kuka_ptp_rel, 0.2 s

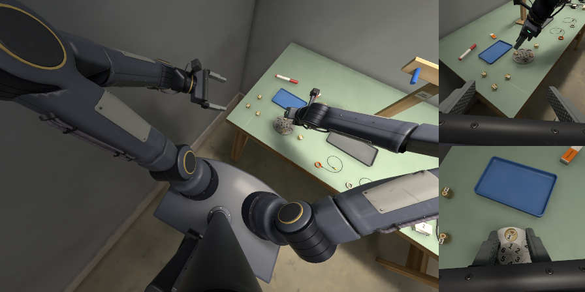R joints 21 44 38 114 76 -34 77, 533 -112 72, 55 16 -82, 25 -97 -2, 41. L joints 22 -1 -4 130 57 52 40, 379 187 221, 47 -72 -51, -88 -43 -20, 110. Torso joints 539. Camera 23 25 676, 32 16 -93, 44 -90 0

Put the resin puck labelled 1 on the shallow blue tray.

R: PTP_REL {A1 -2.43, A2 2.42, A3 -0.94, A4 -2.11, A5 -0.05, A6 -3.00, A7 1.84}
L: PTP_REL {A1 0.01, A2 -0.06, A3 -0.01, A4 0.05, A5 0.00, A6 0.01, A7 -0.01}
